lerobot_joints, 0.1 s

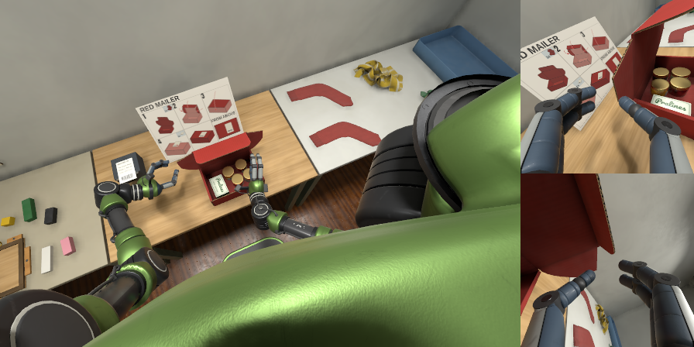R joints -41 -23 91 -72 -45 109, 454 -153 239, 93 -31 20, -25 -16 95, 33, tips 0 -26 145, 12 24 147, -12 24 147. L joints 19 11 66 55 -102 -24, 567 169 201, 60 -71 -37, -80 -50 -33, 32, tips 0 25 146, 12 -24 147, -12 -24 147. Torso joints 843. Base. Camera 87 -22 1024, 35 -15 -92, -39 -92 0
{"right_j1.pos": -40.7, "right_j2.pos": -22.8, "right_j3.pos": 91.0, "right_j4.pos": -72.3, "right_j5.pos": -45.2, "right_j6.pos": 109.0, "right_grip.pos": 26, "right_thumb_x.pos": 0.0, "right_thumb_y.pos": -25.7, "right_thumb_z.pos": 145.4, "right_index_x.pos": 11.5, "right_index_y.pos": 24.2, "right_index_z.pos": 146.6, "right_middle_x.pos": -11.5, "right_middle_y.pos": 24.0, "right_middle_z.pos": 146.7, "left_j1.pos": 19.1, "left_j2.pos": 10.9, "left_j3.pos": 65.8, "left_j4.pos": 54.9, "left_j5.pos": -102.2, "left_j6.pos": -24.1, "left_grip.pos": 26, "left_thumb_x.pos": 0.0, "left_thumb_y.pos": 25.3, "left_thumb_z.pos": 145.7, "left_index_x.pos": 11.5, "left_index_y.pos": -24.0, "left_index_z.pos": 146.7, "left_middle_x.pos": -11.5, "left_middle_y.pos": -24.3, "left_middle_z.pos": 146.5, "t1.pos": 843.4, "forward.pos": 0.0, "left.pos": 0.0, "turn_left.pos": 0.0}

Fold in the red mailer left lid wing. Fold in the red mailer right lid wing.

{"right_j1.pos": -28.7, "right_j2.pos": -26.4, "right_j3.pos": 99.3, "right_j4.pos": -49.3, "right_j5.pos": -34.8, "right_j6.pos": 88.8, "right_grip.pos": 26, "right_thumb_x.pos": 0.0, "right_thumb_y.pos": -25.8, "right_thumb_z.pos": 145.3, "right_index_x.pos": 11.5, "right_index_y.pos": 24.2, "right_index_z.pos": 146.6, "right_middle_x.pos": -11.5, "right_middle_y.pos": 24.4, "right_middle_z.pos": 146.6, "left_j1.pos": 19.1, "left_j2.pos": 10.9, "left_j3.pos": 65.7, "left_j4.pos": 54.9, "left_j5.pos": -102.2, "left_j6.pos": -24.1, "left_grip.pos": 26, "left_thumb_x.pos": 0.0, "left_thumb_y.pos": 25.2, "left_thumb_z.pos": 145.6, "left_index_x.pos": 11.5, "left_index_y.pos": -24.4, "left_index_z.pos": 146.8, "left_middle_x.pos": -11.5, "left_middle_y.pos": -24.1, "left_middle_z.pos": 146.7, "t1.pos": 843.4, "forward.pos": 0.1, "left.pos": 0.0, "turn_left.pos": 0.0}
